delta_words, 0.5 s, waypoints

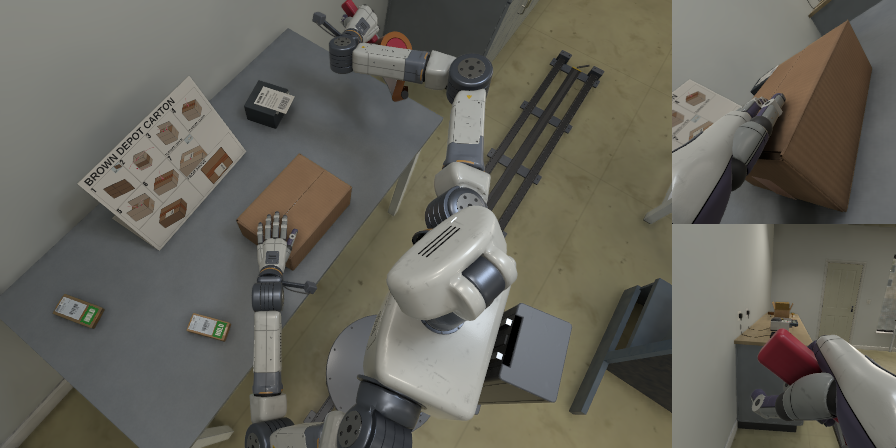R 82 899 1031, -11 66 74, 69 -48 54, 0, tips 39 31 123, 19 34 76, 5 32 75, -8 27 72, -19 28 73. L -121 1163 415, -1 93 36, 2 36 -93, 29, tips 56 -104 74, 27 -143 97, 4 -153 101, -18 -145 97, -40 -123 85. Base. Camera 1227, 3 92 40, 100 -3 0

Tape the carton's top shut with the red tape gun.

R right 9 down 14 near 65 tipaway 5 cw 6 tipleft 33t500501500i500500498m500501496r499501495l503500496 L down 10 near 3 tipnear 3 close 15t500500500i500505505m503515515r500500501l500500500 B500500500
